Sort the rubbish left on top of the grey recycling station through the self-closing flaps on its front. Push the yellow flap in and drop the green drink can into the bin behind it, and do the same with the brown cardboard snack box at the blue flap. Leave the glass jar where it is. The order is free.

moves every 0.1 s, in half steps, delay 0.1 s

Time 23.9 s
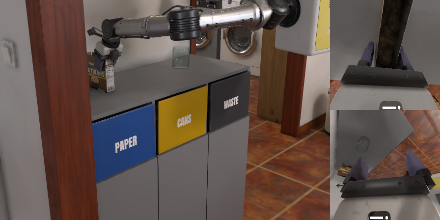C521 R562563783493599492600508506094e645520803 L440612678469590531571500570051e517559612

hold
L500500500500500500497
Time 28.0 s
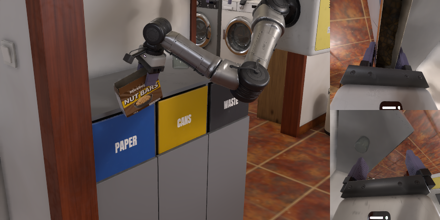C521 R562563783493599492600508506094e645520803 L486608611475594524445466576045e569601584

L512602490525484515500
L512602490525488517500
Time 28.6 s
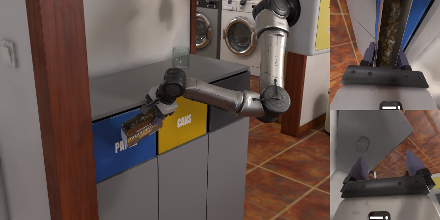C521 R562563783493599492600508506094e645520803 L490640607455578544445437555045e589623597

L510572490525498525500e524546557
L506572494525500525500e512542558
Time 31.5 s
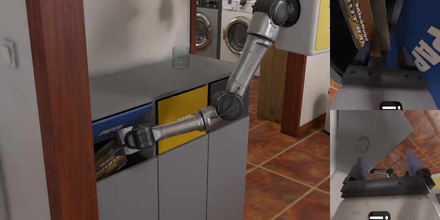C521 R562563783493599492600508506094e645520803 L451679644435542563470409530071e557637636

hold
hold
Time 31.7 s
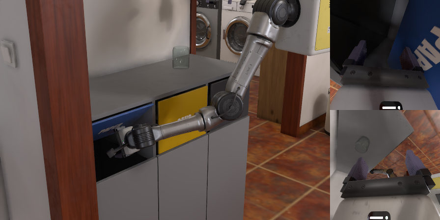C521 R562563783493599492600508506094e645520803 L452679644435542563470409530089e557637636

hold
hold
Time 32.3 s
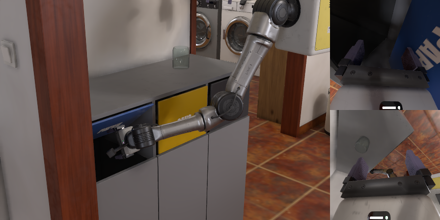C521 R562563783493599492600508506094e645520803 L452679644435542563470409530094e557637636

L560504441
L564502439502500500500
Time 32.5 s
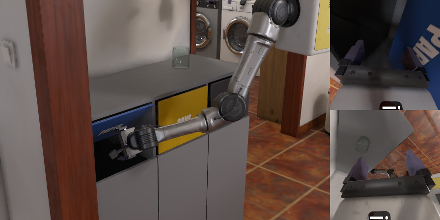C521 R562563783493599492600508506094e645520803 L455679640435542563470409530094e561638634

L554500446
L544498454
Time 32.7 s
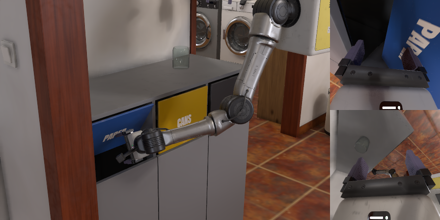C521 R562563783493599492600508506094e645520803 L463680634435542563470409529094e567640630

L535500465
L529504471e520502491
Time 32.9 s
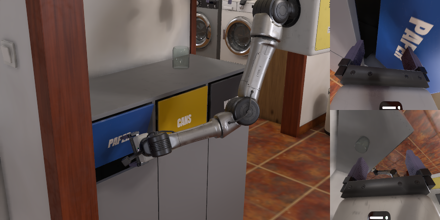C521 R562563783493599492600508506094e645520803 L467679628435542563470409529094e571640628

L527504475e516502495
L525504475
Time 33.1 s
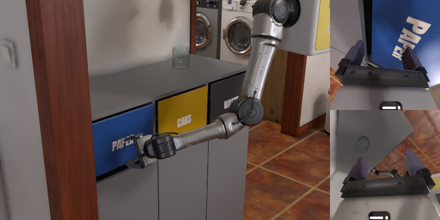C521 R562563783493599492600508506094e645520803 L471680625435542563470409529094e574640626

L527500473
L531494471
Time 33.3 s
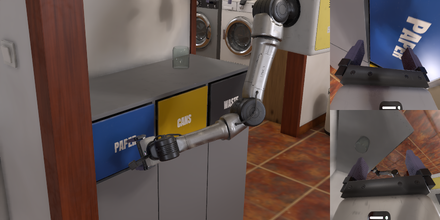C521 R562563783493599492600508506094e645520803 L473680623435542563470409529094e576640626

L538488462
L544482456
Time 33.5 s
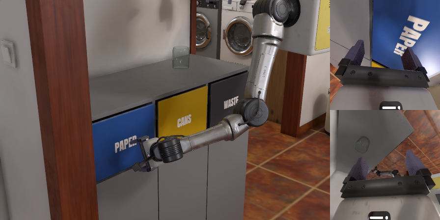C521 R562563783493599492600508506094e645520803 L477680619435542563470409529094e578640624

L544482456
L537486464e527498487
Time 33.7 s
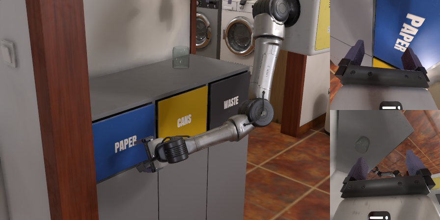C521 R562563783493599492600508506094e645520803 L481678615435542563470409529094e582639621

L519492481
L506498496
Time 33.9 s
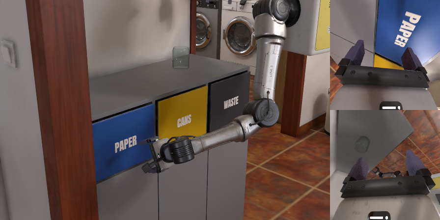C521 R562564783493599492600508506094e645520803 L486676611435542563470409529094e586639619

hold
hold
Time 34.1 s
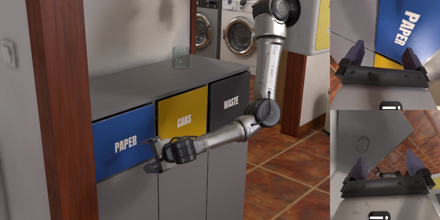C521 R562563783493599492600508506094e645520803 L486676610435542563470409529094e586639619

hold
hold
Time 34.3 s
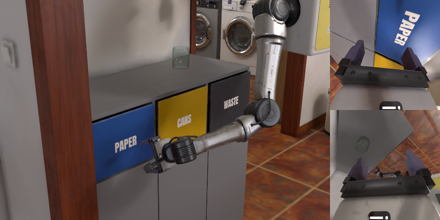C521 R562563783493599492600508506094e645520803 L486676610435542564470409529094e586639619

hold
hold
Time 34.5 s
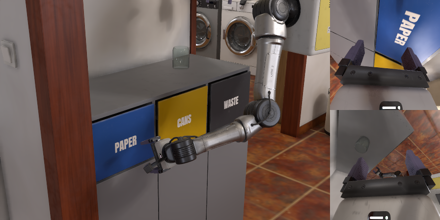C521 R562563783493599492600508506094e645520803 L486676610435542564470409529094e586639619

hold
hold
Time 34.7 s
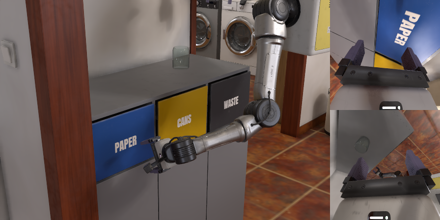C521 R562563783493599492600508506094e645520803 L486676610435542564470409529094e586639619

hold
hold
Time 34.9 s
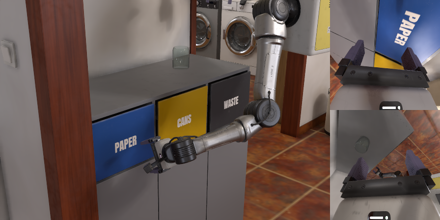C521 R562563783493599492600508506094e645520803 L486676610435542564470409529094e586639619

hold
hold
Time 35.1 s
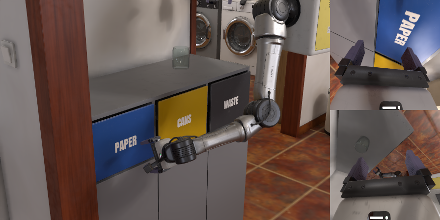C521 R562563783493599492600508506094e645520803 L486676610435542564470409529094e586639619

hold
hold
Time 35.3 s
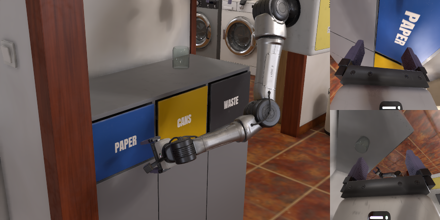C521 R562563783493599492600508506094e645520803 L486676610435542564470409529094e586639619

hold
hold
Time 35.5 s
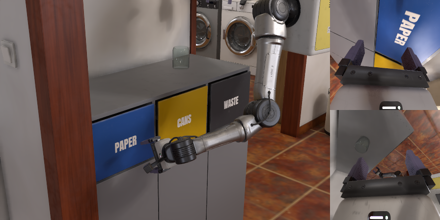C521 R562563783493599492600508506094e645520803 L486676610435542564470409529094e586639619

done
